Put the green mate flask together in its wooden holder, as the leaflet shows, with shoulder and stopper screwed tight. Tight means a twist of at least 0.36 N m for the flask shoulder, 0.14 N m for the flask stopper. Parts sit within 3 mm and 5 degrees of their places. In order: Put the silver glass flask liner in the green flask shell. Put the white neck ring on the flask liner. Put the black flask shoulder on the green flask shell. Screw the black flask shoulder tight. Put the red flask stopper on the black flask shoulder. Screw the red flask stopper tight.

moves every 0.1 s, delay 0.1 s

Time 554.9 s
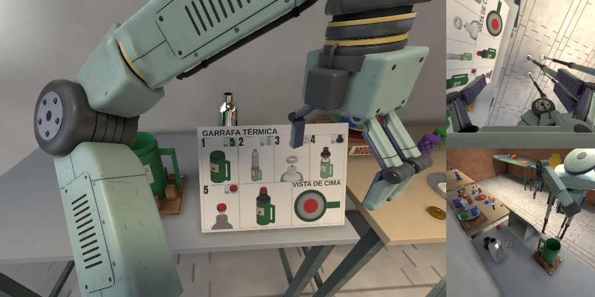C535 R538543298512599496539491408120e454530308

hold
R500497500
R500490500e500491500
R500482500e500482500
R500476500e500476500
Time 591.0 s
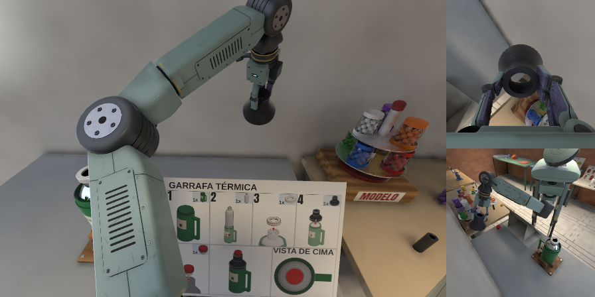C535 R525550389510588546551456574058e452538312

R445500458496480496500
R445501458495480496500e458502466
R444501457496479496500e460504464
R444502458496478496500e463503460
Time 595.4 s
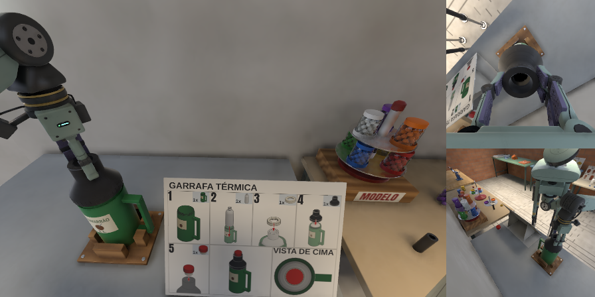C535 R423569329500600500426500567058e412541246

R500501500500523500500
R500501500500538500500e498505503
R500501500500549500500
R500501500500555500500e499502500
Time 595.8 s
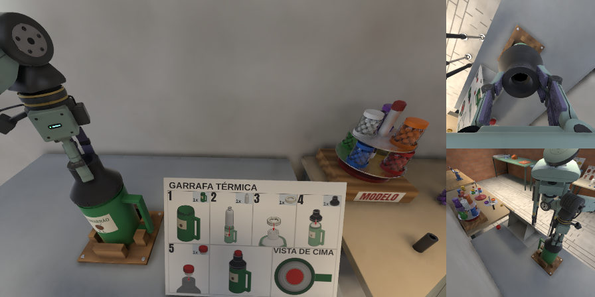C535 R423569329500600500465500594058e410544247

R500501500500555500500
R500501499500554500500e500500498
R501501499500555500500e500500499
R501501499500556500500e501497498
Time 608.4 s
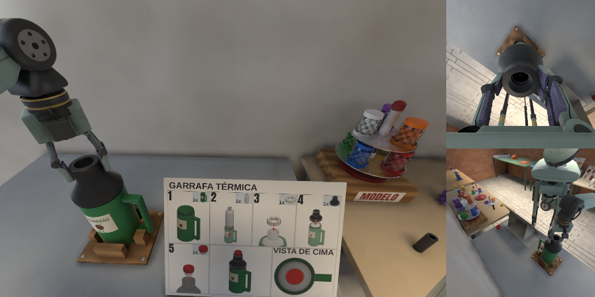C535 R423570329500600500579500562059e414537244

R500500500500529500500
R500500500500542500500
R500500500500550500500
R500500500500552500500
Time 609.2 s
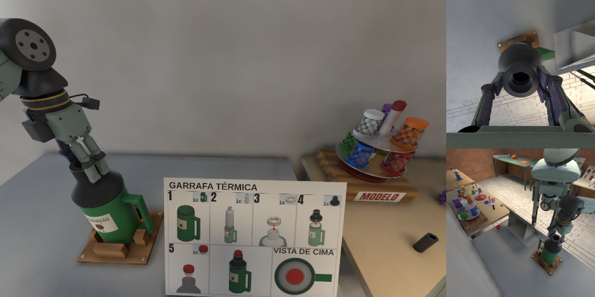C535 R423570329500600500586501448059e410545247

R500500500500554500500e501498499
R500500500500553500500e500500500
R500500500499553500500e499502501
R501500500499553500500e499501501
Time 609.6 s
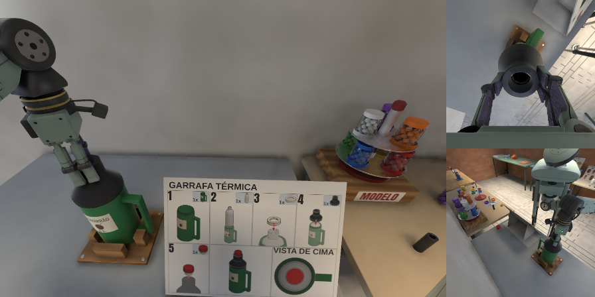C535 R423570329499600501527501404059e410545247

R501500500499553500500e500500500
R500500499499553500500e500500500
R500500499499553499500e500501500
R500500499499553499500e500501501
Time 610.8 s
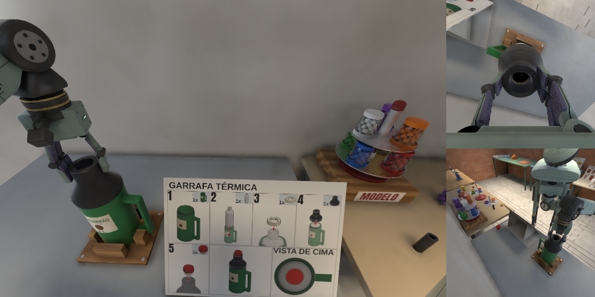C535 R423571329500600501404500472059e409548248

hold
hold
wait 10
R501500499499502500510
hold
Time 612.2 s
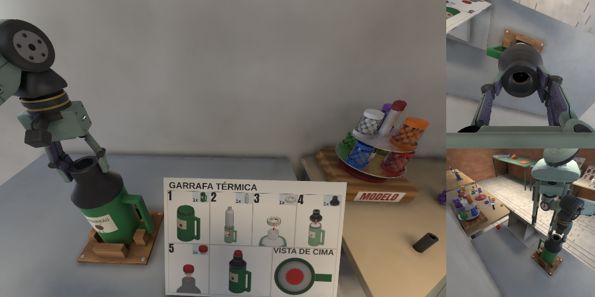C535 R423571329500600501404500473059e408548248

hold
hold
R500500501500501500500
hold
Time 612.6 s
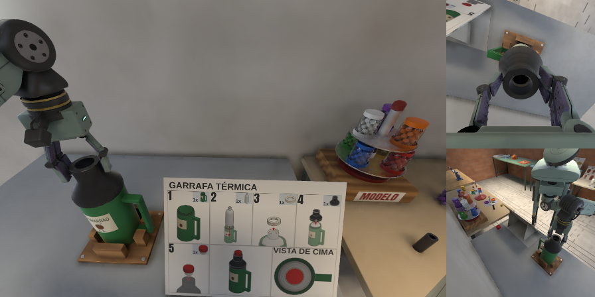C535 R423571329500600500403500475069e408548249

R500496500
R500489500
R503480501501499501500
R510473502502497501500e509481503
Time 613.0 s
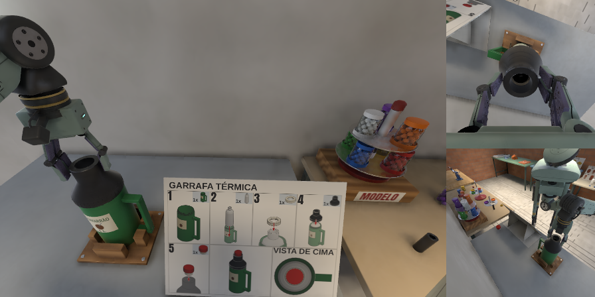C535 R423568329500600500403500475069e409546250

R525473504507493504500
R543481507516488508500
R558490510523483509500
R564496511526481504500
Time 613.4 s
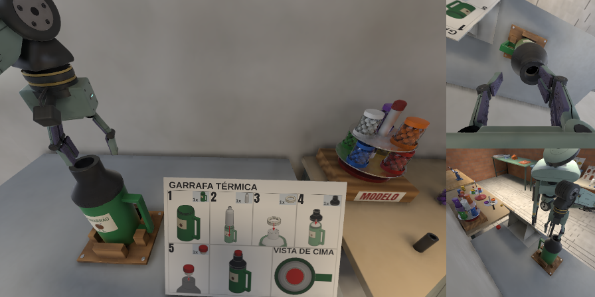C535 R436558331491599515407497463069e413538246

R569498512523479497500e503494504
R568499511515477489500e501499526
R568500511508476483500e503501542
R569501511504474480500e507501549
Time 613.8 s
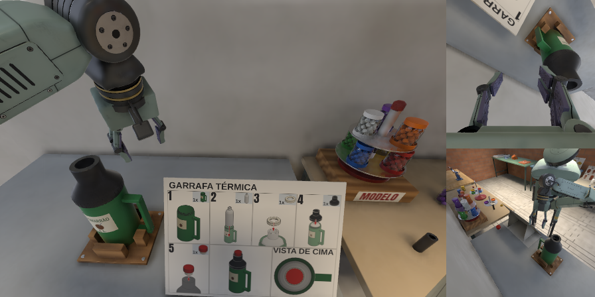C535 R463558336488592537424515437069e415536254

R569501510503473479500e511502553
R568500510502472479500e514502555
R570501510501471478500e519503557
R569501510500470478500e525506560
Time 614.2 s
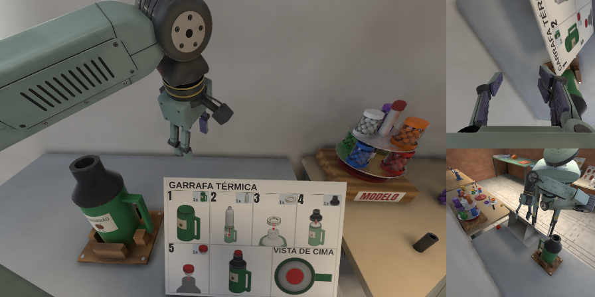C535 R491558340499592538460535415069e422535276

R570501510499469478500e530508560
R569500510497469478500e536507557
R568500510496469479500e540506552
R569501510495469479500e544505548
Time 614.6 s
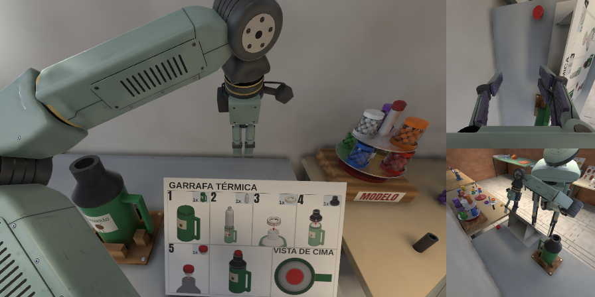C535 R519558344510592538511536408069e436537299

R569504510494469480500e548508546
R567510510492471482500e548506538
R562520509487471489500e555504534
R556532507478471498500e567511537
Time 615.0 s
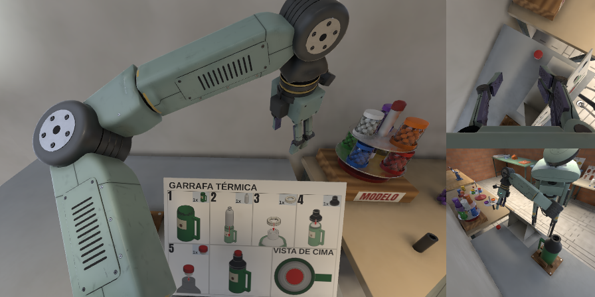C535 R547561348518592534556519419069e457539315

R544541505473473505500e566515532
R529546503475476508500e553516523
R514539501483482508500
R505528499491488505500
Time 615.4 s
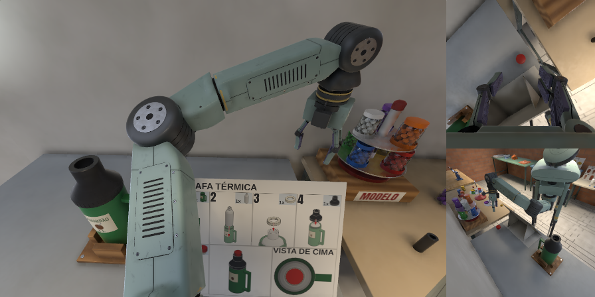C535 R563577349503600505582500443069e479545325

R501517500496493502500
R500511500499495501500
R500506500
R500502500
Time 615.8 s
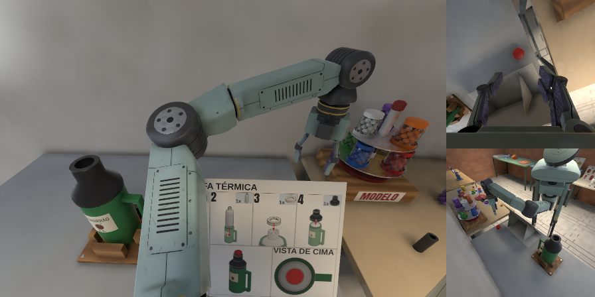C535 R564583349499600499587500451069e480546326

hold
hold
R501502500
R503511501e499498499
R505526503e498496498
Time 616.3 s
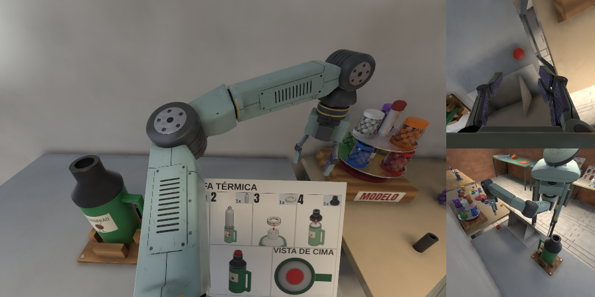C535 R564584349500600500587500451069e480546326

R505542505e497494497
R502553506501499500500e496492496
R497553506e494491495
R493546505500498499500e494492495
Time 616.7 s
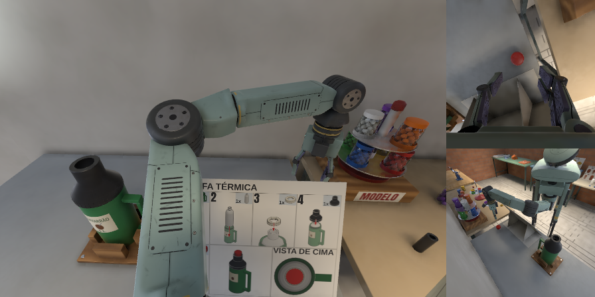C535 R565602351499600500588501452069e479544325

R493532504e495494496
R496516502e497497498
R499504500
hold
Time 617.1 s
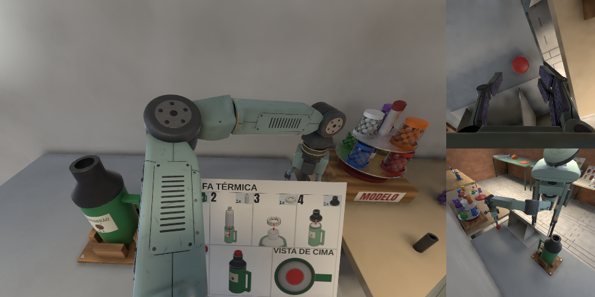C535 R563614352500600500588500453069e478542324

hold
R500505500
R500513500e497514506
R500525500e495528511
R500533501e495539514
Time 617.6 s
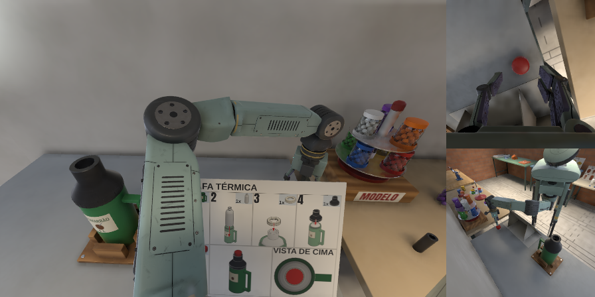C535 R563617352500600500588500453069e477548326

R500534500e496533511
R500530500
R500521500
R500515500
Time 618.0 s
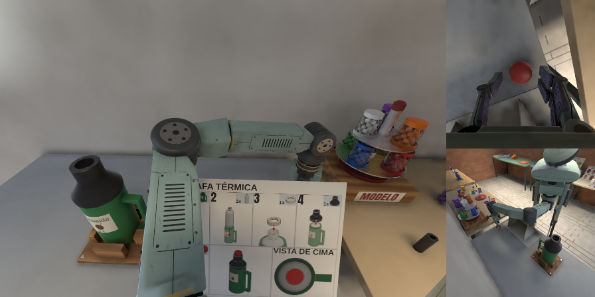C535 R563630352500600500588500453069e476558329

R500508500
R500505500
hold
hold
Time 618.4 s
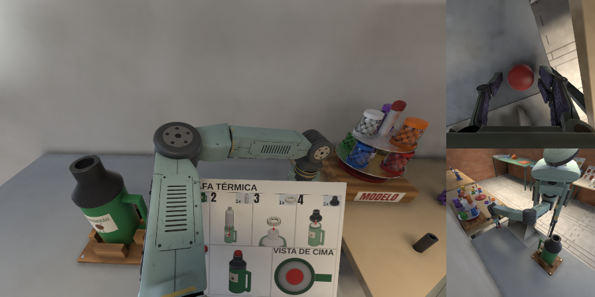C535 R563633352500600500588500453069e477559330

R500500500
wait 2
R500500500500500500460
R500500500500500500460
R500500500500500500460
R500500500500500500460
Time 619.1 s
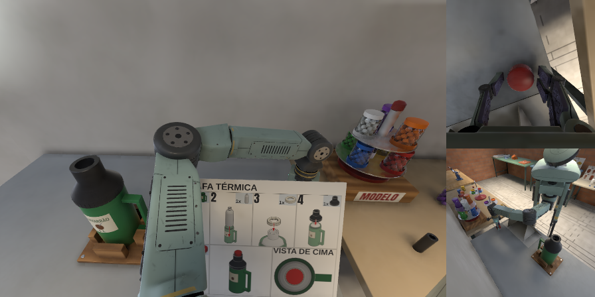C535 R563633352500600500588500453057e477559330

R500500500500500500460
R500500500500500500490
R500500500500500500490
R500500500500500500490
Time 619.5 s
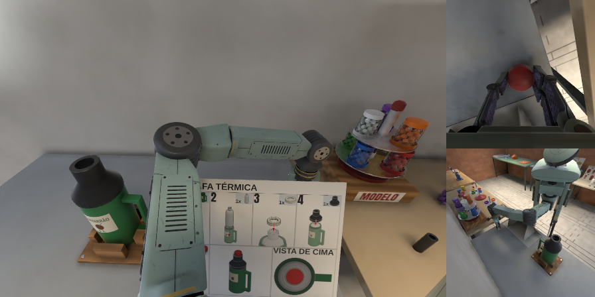C535 R563633352500600500588500453046e477559330

hold
hold
R500496500
R500489500
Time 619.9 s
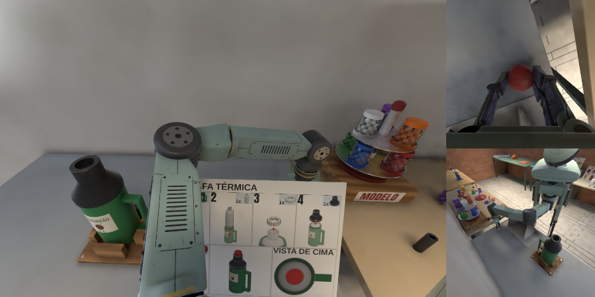C535 R563633352500600500588500453046e476559330

R500476500503498498500
R500461500508495494500
R501447501516492489500e471483487
R501437502523490482500e459496486
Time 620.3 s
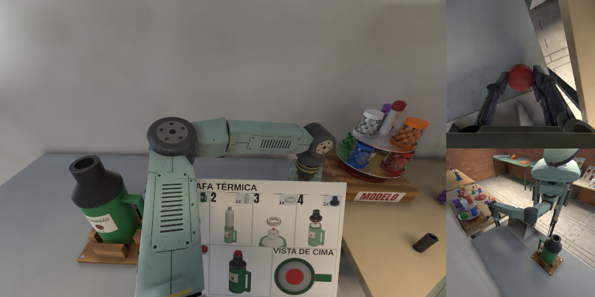C535 R563621352505600508590499457046e470552326

R501435502522488482500e463496486
R501432502515487485500e479497491
R500431501506486490500e494492495
R498432500499485492500e504491498
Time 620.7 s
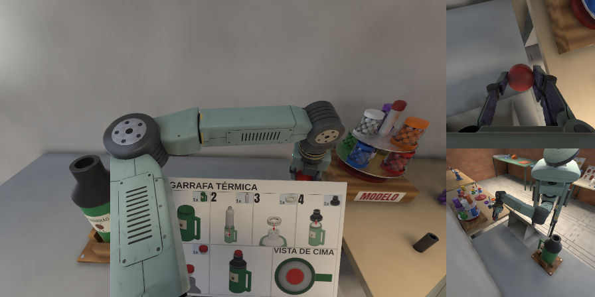C535 R564594353523590536595487471046e460550322

R492434499496484494500e506489498
R484437497496482494500e501484493
R471442496495479494500e491479486
R457451494495476494500e480478480
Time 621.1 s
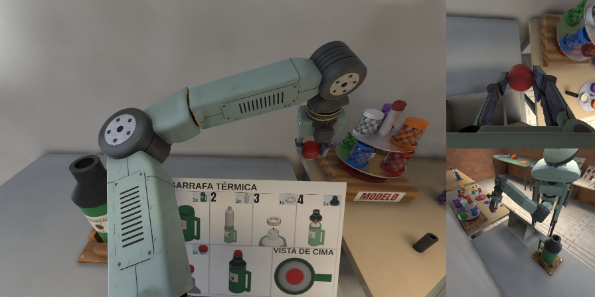C535 R559567352523590537597477495046e460543319

R446465492495473494500e469485476
R438478490495471494500e462491472
R434489489494469494500e458497469
R432496489494467494500e457500467
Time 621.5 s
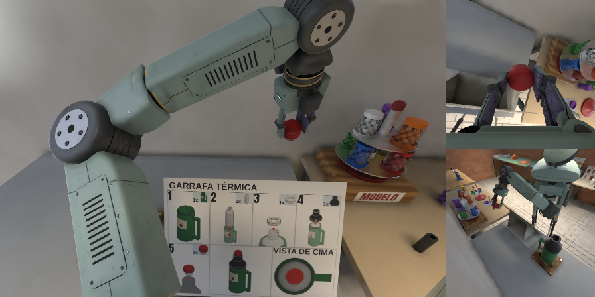C535 R536554349517590539589469533046e444539308

R432500489495466494500e457497459
R432501489496465494500
R431501489497464493500
R431501489497464493500
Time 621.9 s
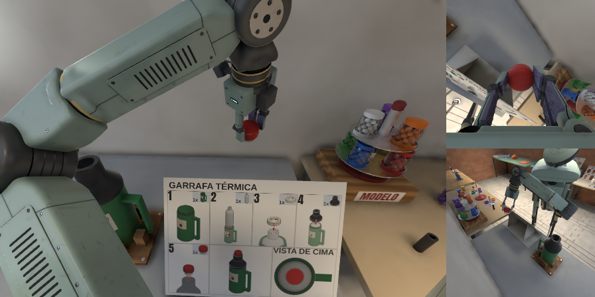C535 R509554344507591540560464571046e427539290

R432501489498464493500e470506455
R432500488499463493500e474507456
R432501489499464494500
R431501489500464494500e483496443
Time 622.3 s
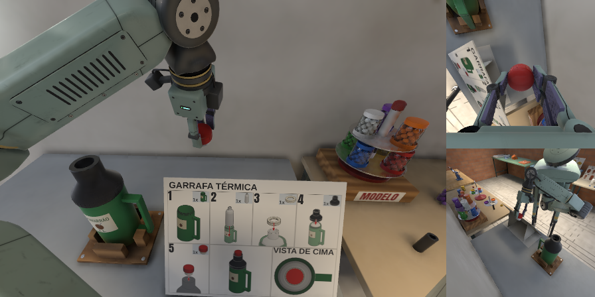C535 R481554340496592540514461591046e416542271

R431501489500465494500e488493441
R431500488500465494500e492497449
R434501488494467493500e496500468
R433502488484468489500e505487476
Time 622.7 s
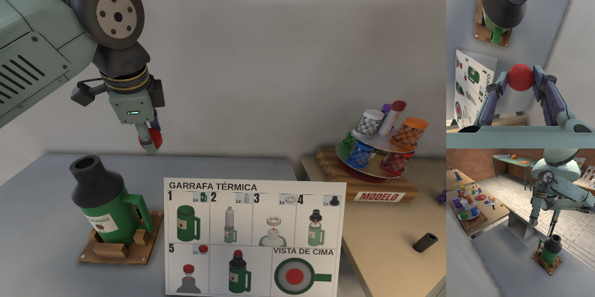C535 R454554335486593535466463586046e412541252

R438500488479472486500e509480488
R446499489480476486500e507486500
R459500492486482490500
R472502495492489495500
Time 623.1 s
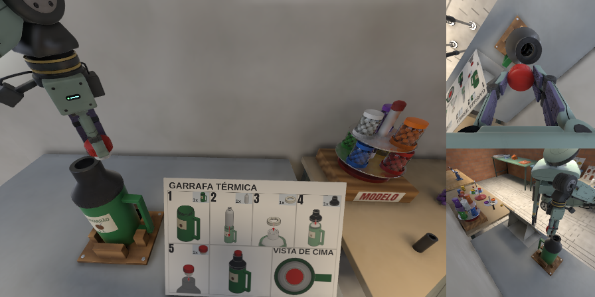C535 R430554330497600505431494572046e414536250

R483501497496493498500
R491500498
R495500499500498500500
R498500500
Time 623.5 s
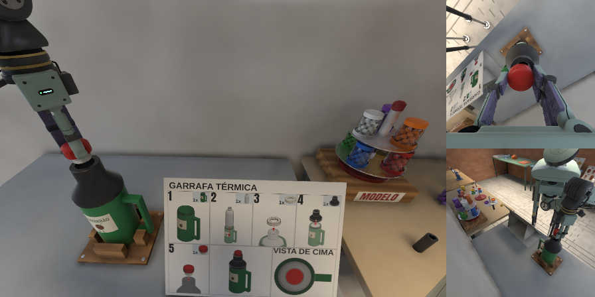C535 R423554329501600500424501566046e414536250

hold
hold
hold
hold
R500504502
